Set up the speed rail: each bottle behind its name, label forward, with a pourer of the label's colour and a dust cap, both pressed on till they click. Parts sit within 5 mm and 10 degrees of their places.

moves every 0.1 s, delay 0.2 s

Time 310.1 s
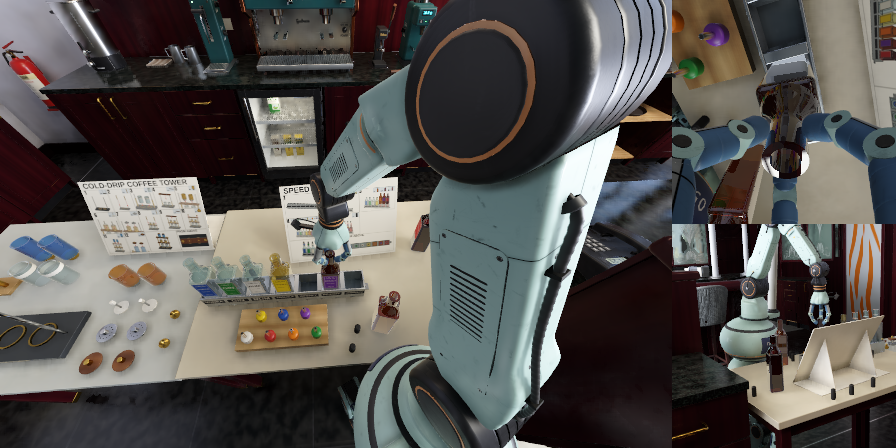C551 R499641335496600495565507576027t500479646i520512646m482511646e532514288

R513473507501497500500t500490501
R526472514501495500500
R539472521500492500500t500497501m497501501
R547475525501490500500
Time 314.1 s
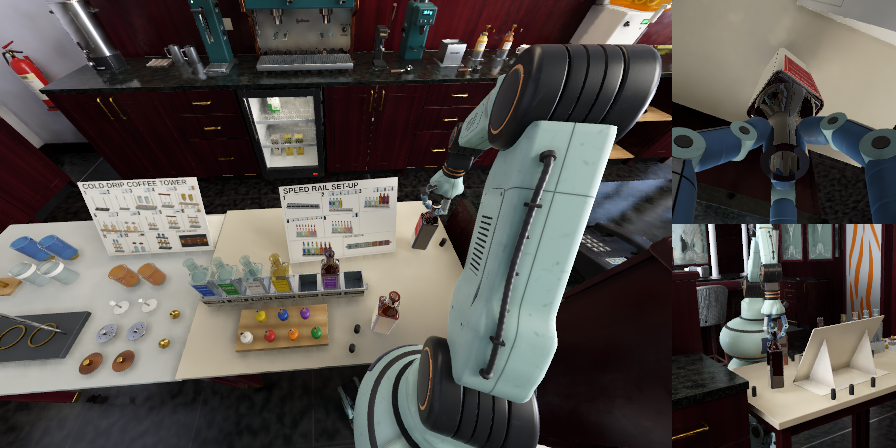C551 R586638381502600501502499600021t500481645i517510645m485508645e563528313

R471471477505477495500
R469476475507475495500
R468480473508474496500
R468484473508473496500
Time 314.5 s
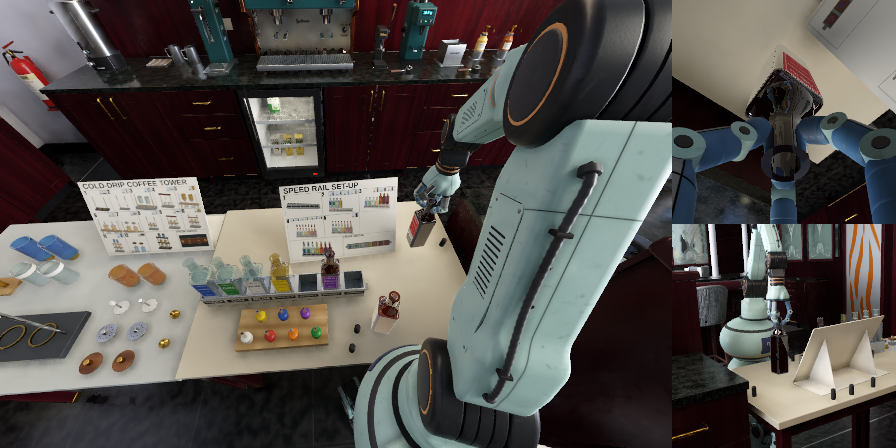C551 R575626372507599511471492595020t500482645i517510645m485508645e555517298

R468486473508473497500
R468488473507473499500
R468488473506473500500
R469488473504473500500
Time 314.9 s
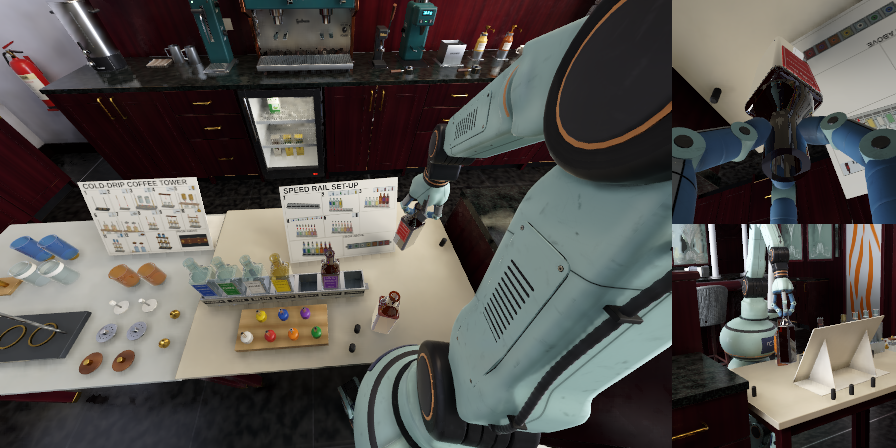C551 R561620361505597525435484574020t500482645i517510645m485508645e549509278

R468489473502473500500
R467492474501472501500
R467496474500472501500
R468501474500473501500t500524486m531484475
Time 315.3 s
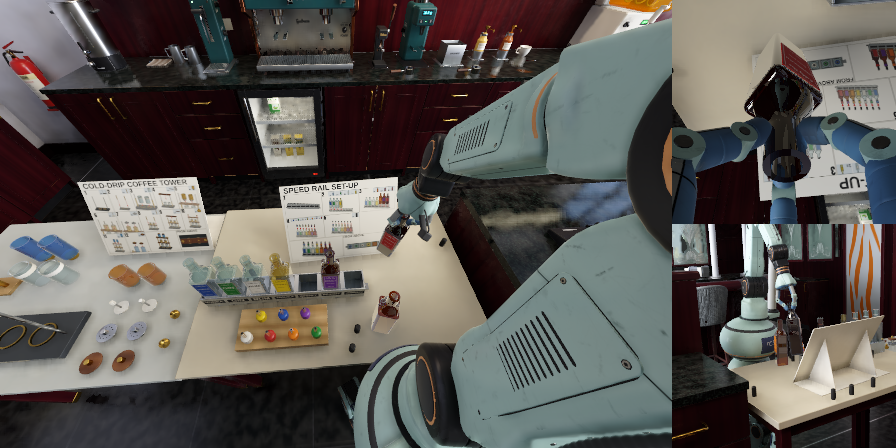C551 R547617349494595530411481541020t500482645i517510645m485509645e547506262

R469505474500473501500
R472509477500475501500
R475511480500478501500
R481511485500484501500
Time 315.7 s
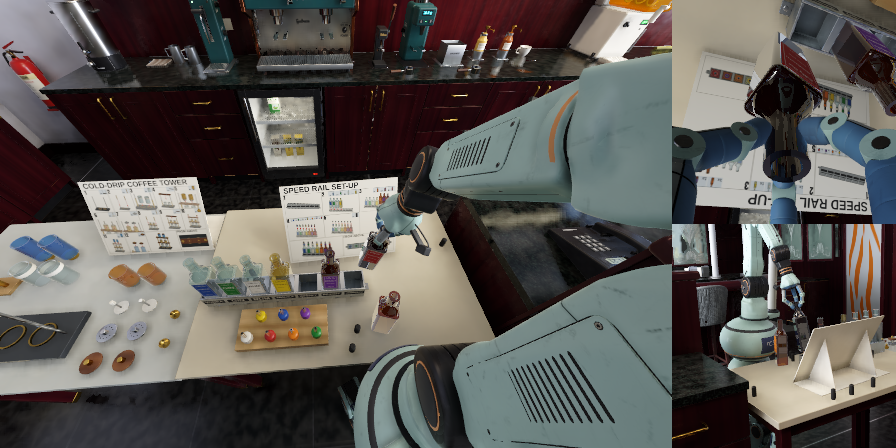C551 R533619338483595525402481503020t500482645i517510645m485509645e548506254

R486510490500489501500
R492507494500494501500
R497503497500497501500
R499500498
